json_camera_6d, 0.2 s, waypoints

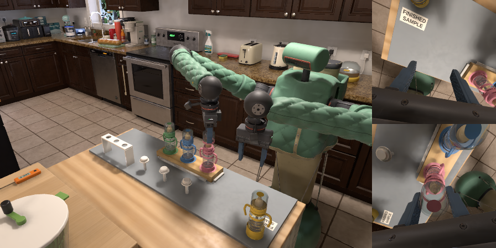R 93 52 1071, 2 89 45, -1 -45 89, 46. L 228 124 923, 1 89 45, -87 -22 44, 65. Base. Camera 721, -1 -89 -45
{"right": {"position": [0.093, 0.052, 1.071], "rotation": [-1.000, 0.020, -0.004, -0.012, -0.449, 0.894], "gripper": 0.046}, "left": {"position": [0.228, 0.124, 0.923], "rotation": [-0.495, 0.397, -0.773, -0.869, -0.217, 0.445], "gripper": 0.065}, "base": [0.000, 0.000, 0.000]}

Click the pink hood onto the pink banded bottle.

{"right": {"position": [0.094, 0.065, 1.077], "rotation": [-1.000, 0.019, -0.005, -0.013, -0.445, 0.896], "gripper": 0.039}, "left": {"position": [0.227, 0.124, 0.923], "rotation": [-0.505, 0.398, -0.766, -0.863, -0.219, 0.455], "gripper": 0.065}, "base": [-0.001, 0.000, 0.000]}
